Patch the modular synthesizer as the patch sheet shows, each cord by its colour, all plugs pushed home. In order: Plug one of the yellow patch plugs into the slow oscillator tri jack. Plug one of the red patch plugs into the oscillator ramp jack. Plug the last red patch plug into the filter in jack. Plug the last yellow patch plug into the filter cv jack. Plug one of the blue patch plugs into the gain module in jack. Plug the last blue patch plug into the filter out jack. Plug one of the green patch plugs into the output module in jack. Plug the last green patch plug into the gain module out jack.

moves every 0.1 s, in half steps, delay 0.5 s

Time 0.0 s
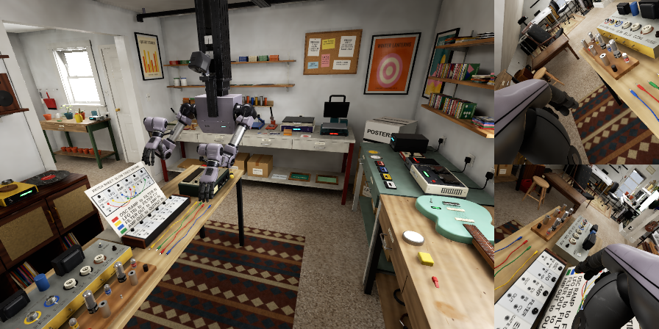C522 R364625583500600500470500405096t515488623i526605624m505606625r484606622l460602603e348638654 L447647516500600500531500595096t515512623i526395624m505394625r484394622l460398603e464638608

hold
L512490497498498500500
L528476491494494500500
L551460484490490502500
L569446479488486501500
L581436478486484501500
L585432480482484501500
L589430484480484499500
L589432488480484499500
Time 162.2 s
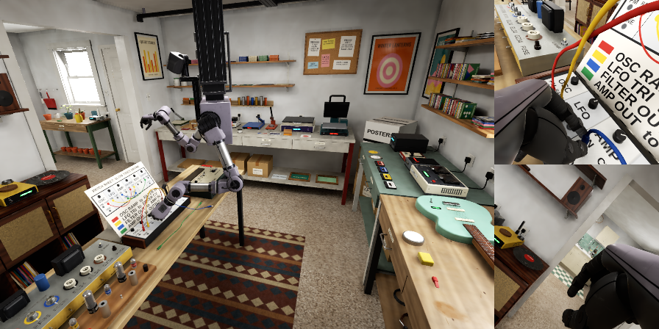C522 R302604704454587516414452516006t515531624i522562625m505544574r489540566l473538560e389641697 L366693538457577548554479581000t512463624i521446626m505455563r488457556l472460551e480651552

L500514502
L502518500
L504518502
L504518502
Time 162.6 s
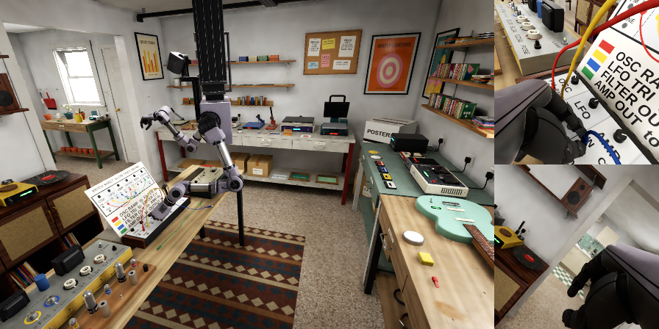C522 R302604704454587516414452516006t515531624i522562625m505544574r489540566l473538560e389641697 L366693538457576548554479581000t511462624i521448625m505455563r488457556l472460551e480651552

hold
Lt508477490
L500506508t505490496i499514493
Lt505496499i500508497m500500501r500500501l500500501
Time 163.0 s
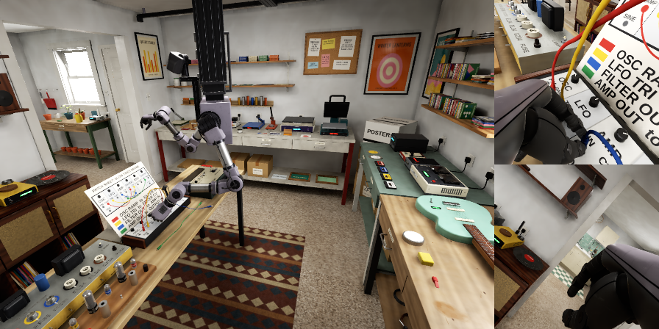C522 R301604704454587516414452516006t515531624i522562625m505544574r489540566l473538560e389641697 L366695537457576548554479581000t510462624i521448625m505455563r488457556l472460551e480651553

Lt504501501i500504499m500501503r500501503l500501502
Lm500501504l500501503
L498504506t504501500i500501499m500501504r500501504l500501503
L496500506t503506501i500495500m500500506r500501505l500501504
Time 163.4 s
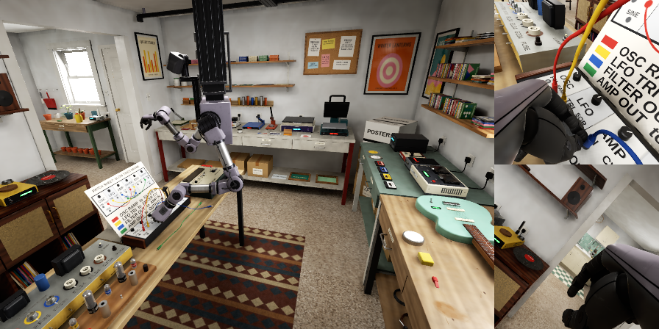C522 R301604704454587516414452516006t515531624i522562625m505544574r489540566l473538560e389641697 L366696537457577548554479581000t511453621i521452624m505455563r488457556l472460551e480651553

Lt503509502i501491501m500500506r500501506l500502506
L498498506i501491501m500500506r500501505l500501504
L496488506t502507501i500492501l500501503
L496478504t501504500i500497500l500500501
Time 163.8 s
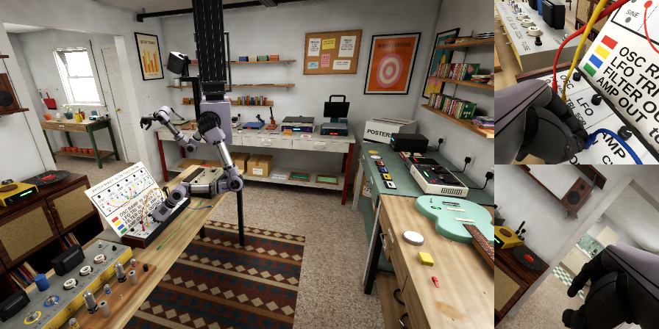C522 R302604704454587516414452517006t515531624i522562625m505544574r489540566l473538560e389641697 L366696537457577548554479581000t512457623i521451625m505456566r488458558l472461553e481651553

L498478502t501502500
L500484500t500499500i500501500
Li500501500
L500498500
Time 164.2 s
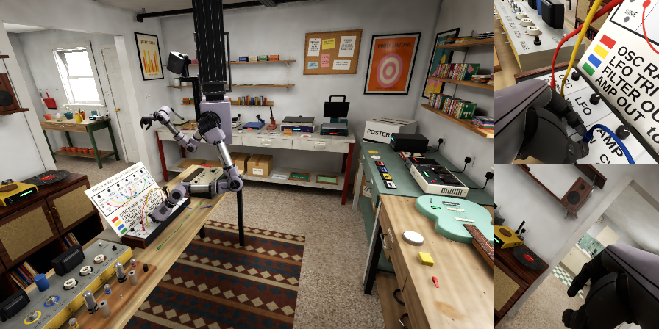C522 R302604704454587516414452516006t515531624i522562625m505544574r489540566l473538560e389641697 L366696538458577548554479581001t514465625i521442626m505456573r489460565l473462559e480651553

hold
hold
Lt500496500i500504500
L502500502t500495500i500505500
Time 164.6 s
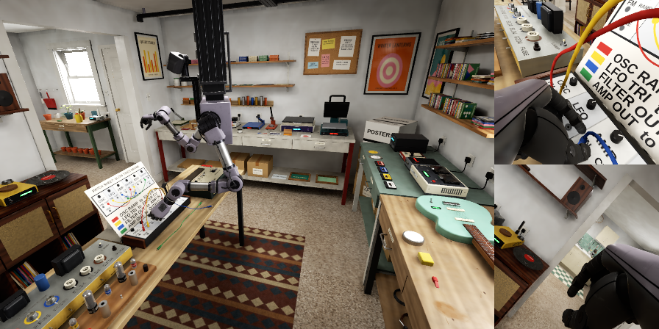C522 R302604704454587516414452516006t515531624i522562625m505544574r489540566l473538560e389641697 L365691538458577548554479581004t515467625i522440626m505456574r489460566l473462560e480651553

Lt500495500i500505500
Lt500499499i500502499
L500502500t501495498i500506498m500500499l500500499
L500506500t501491497i499509496m500500497r500500497l500500497
L500510500t501488496i499511495
L504514502t501489496i499509496m500500497r500500497l500500497
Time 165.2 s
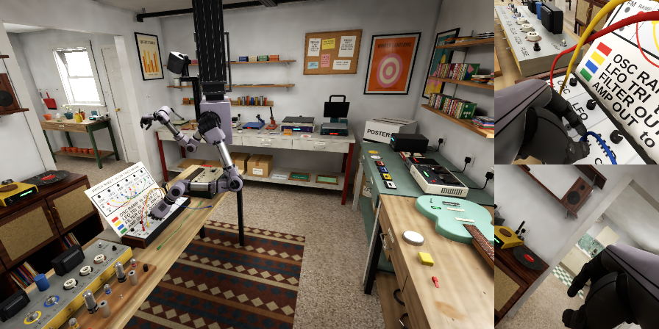C522 R302604704454587516414452516006t515531624i522562625m505544574r489540566l473538560e389641697 L366691538458577548554479581000t515464625i521443626m505456574r489460566l473462560e480651553

L506518502t501493498i500504499m500500497r500500497l500500498
L506520502m500500497l500499498
L506522502m500500497r500499498
L506522504t499492498
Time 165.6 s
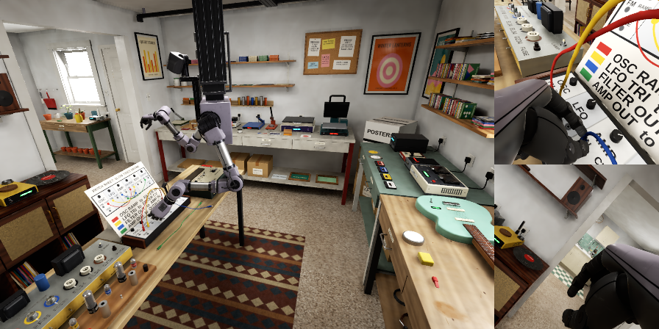C522 R302604704454587516414452516006t515531624i522562625m505544574r489540566l473538560e389641697 L366692538457576548554479581000t515463624i521445625m505456573r489460565l473462558e480651553

L502514506i500507497
Lt501493498i499509497m500500499r500500499l500499499
Lt502492497i499510496m500500499
Lt502492497i499511496m500499498r500499498l500499498
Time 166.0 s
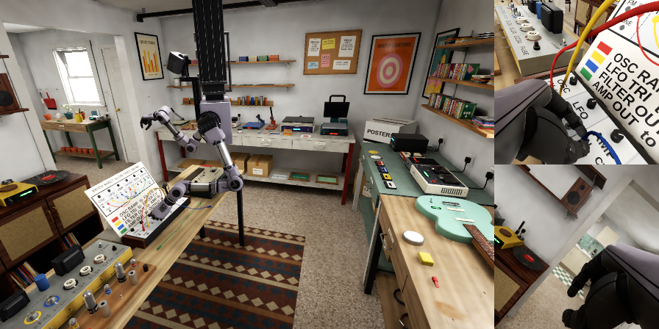C522 R301604704454587516414452516006t515531624i522562625m505544574r489540566l473538560e389641697 L366693538457576548554479581000t516464624i521445625m505456569r489460561l473462555e481651554

L502508504t502493498i500509497l500500499
L500504502t501498500i500503499m500500501r500500501
L500500500t500501500i500499500l500500501
Lr500501501l500500501
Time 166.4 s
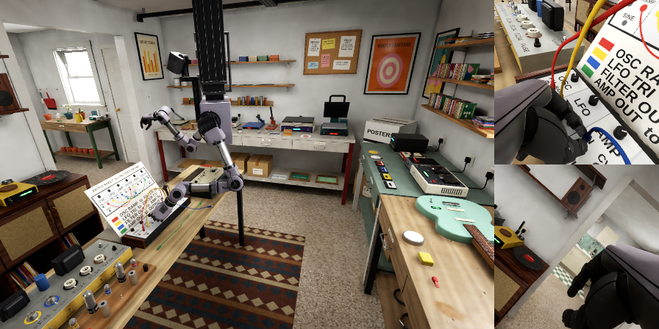C522 R302604704454587516414452516006t515531624i522562625m505544574r489540566l473538560e389641697 L366695538457576548554479581000t514461624i521445625m505456567r488459560l473461554e481651554

Lt500501500i500499500
Lt500501500i500499500
Lt500504500i500497500
Lt501507500i501494500m500501502r500500502l500501502
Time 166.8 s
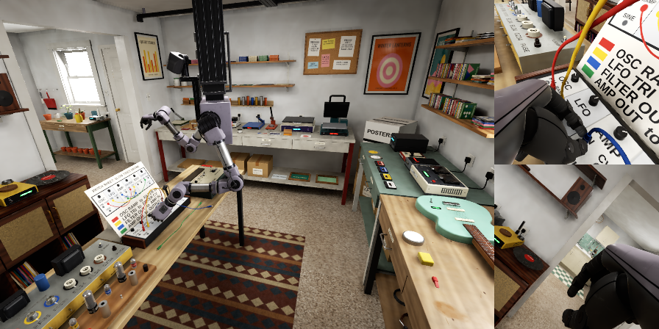C522 R302604704454587516414452516006t515531624i522562625m505544574r489540566l473538560e389641697 L366694538457576548554479581000t514461624i521445625m505456566r488458559l472461553e481651554

Lm500501504r500501504l500501504
Li500497500m500500505r500501505l500501504
Lm500500504r500501504l500501503
L498498500t500500501i500501500m500500503l500501502
L496488502498500498500m500500502r500500502
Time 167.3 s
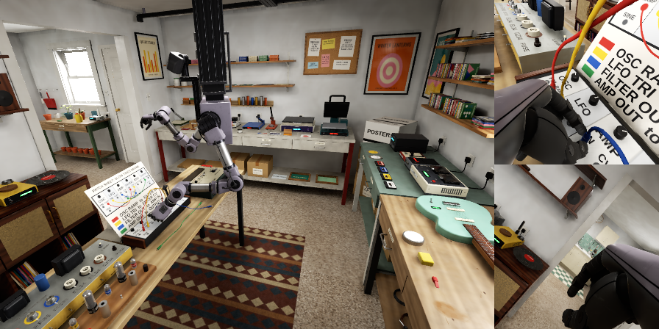C522 R302604704454587516414452516006t515531624i522562625m505544574r489540566l473538560e389641697 L366695538458577548554479581001t514464624i521441626m505456567r488459559l472461554e481651554

L494478504494500498500r500500501
L496482502
hold
hold
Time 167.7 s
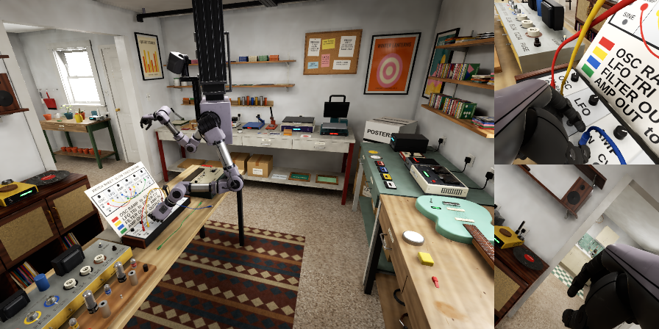C522 R302604704454587516414452516006t515531624i522562625m505544574r489540566l473538560e389641697 L366695538458577548554479581007t515469624i522437626m505457573r489460565l473462558e481651554

hold
hold
hold
hold
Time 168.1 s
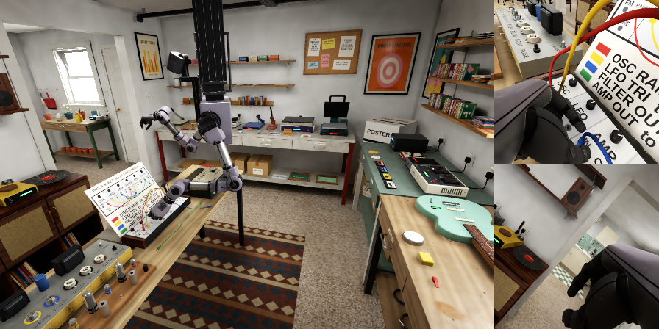C522 R302604704454587516414452516006t515531624i522562625m505544574r489540566l473538560e389641697 L365691539458578546554480582007t515469625i522438626m505457574r489460566l473463559e479652555

L500502502
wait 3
L500498498500500498500t501496500i500503500
Lt501494500i500505500
Lt500494500
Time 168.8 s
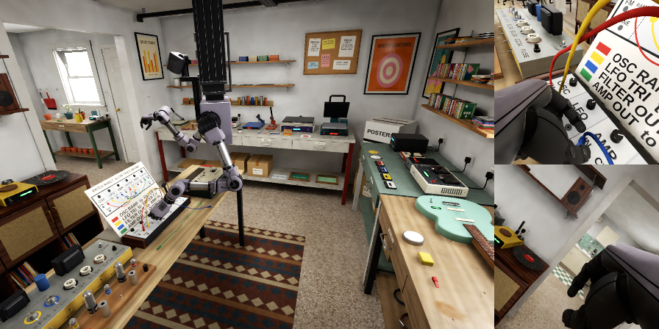C522 R302604704454587516414452516006t515531624i522562625m505544574r489540566l473538560e389641697 L365692539458578546554480582006t515469625i522438626m505457574r489460566l473463559e479652555

Lt500494500i500505500
Lt500494500i500505500
Lt500500499i499505500
Lt500495499i500503499
Lt501490497i500507497m500500498r500500498l500500499
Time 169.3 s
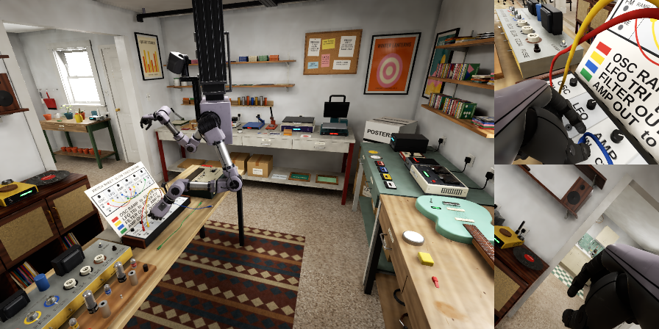C522 R302604704454587516414452516006t515531624i522562625m505544574r489540566l473538560e389641697 L365691538459579546554480582002t515466625i522440626m505457574r489460566l473463559e479652555

Lt501488497m500500497r500500497l500500497
Lt501490497m500500497
Lt501490497i499508497m500500497r500500497
Lm500500497r500500497l500500498
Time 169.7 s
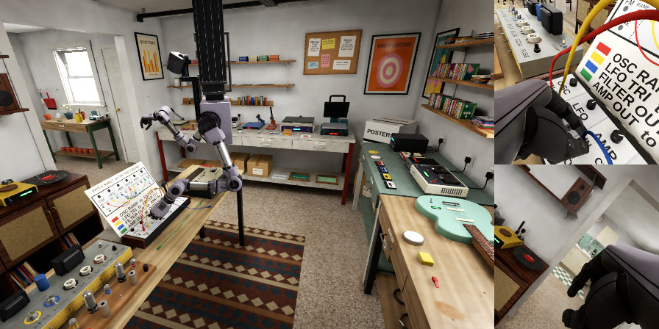C522 R302604704454587516414452516006t515531624i522562625m505544574r489540566l473538560e389641697 L365691538459579546554480582000t515463625i521444626m505457574r489460566l473463559e479652555

Lt501489496i499510496m500500497l500500498
Lt502485495i499513495m500500497r500500497l500500498
Lm500500497l500499498
L500502500i499514495m500500497r500499497l500499498
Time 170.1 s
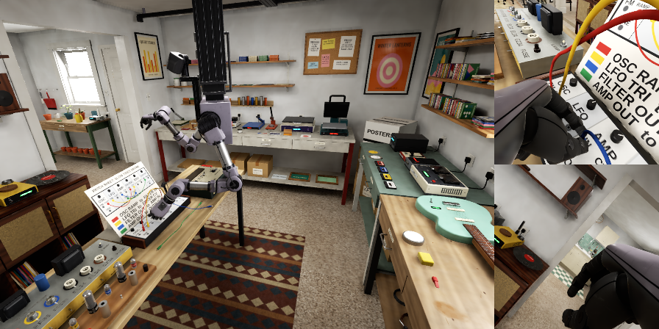C522 R302604704454587516414452516006t515531624i522562625m505544574r489540566l473538560e389641697 L365691538459579546554480582000t514461625i521445626m505457571r489460563l473463557e479652555

L500506500m500500497l500499498
L502510500
L504514502t503484495i499514494m500499498r500499499l500499499
L504520502
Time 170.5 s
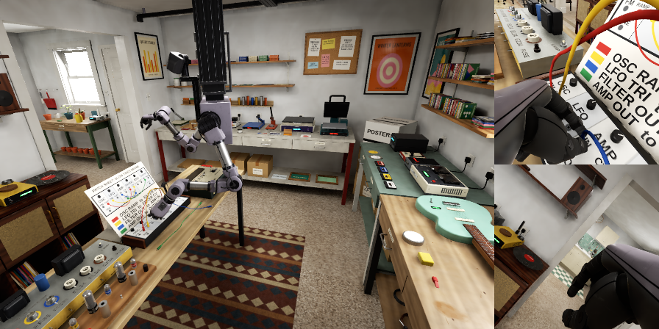C522 R302604704454587516414452516006t515531624i522562625m505544574r489540566l473538560e389641697 L365691538459579546554480582000t514460625i521445626m505457567r489460559l473463554e479652555

L506524502498500498500
L506524502r500499499l500499499
L506520502
hold
